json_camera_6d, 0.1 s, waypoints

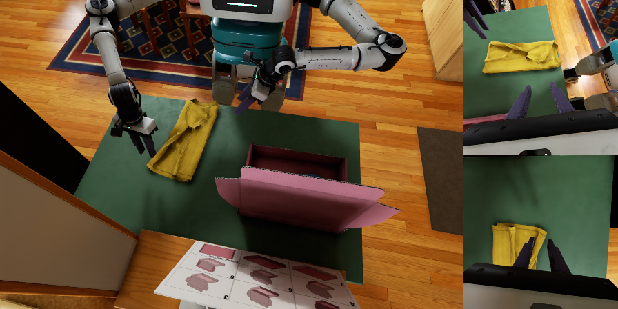R -302 -11 954, 1 60 80, -93 -29 23, 36. L 29 -180 962, -45 33 83, 21 -86 46, 50. Base. Camera 903, -5 -49 -87
{"right": {"position": [-0.302, -0.011, 0.954], "rotation": [-0.372, 0.746, -0.552, -0.928, -0.292, 0.230], "gripper": 0.036}, "left": {"position": [0.029, -0.180, 0.962], "rotation": [-0.868, -0.381, -0.319, 0.211, -0.864, 0.457], "gripper": 0.050}, "base": [0.000, 0.000, 0.000]}

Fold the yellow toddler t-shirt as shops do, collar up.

{"right": {"position": [-0.310, 0.016, 0.987], "rotation": [-0.524, 0.683, -0.509, -0.852, -0.419, 0.314], "gripper": 0.031}, "left": {"position": [0.028, -0.180, 0.962], "rotation": [-0.862, -0.386, -0.328, 0.212, -0.863, 0.459], "gripper": 0.050}, "base": [0.000, 0.000, 0.000]}
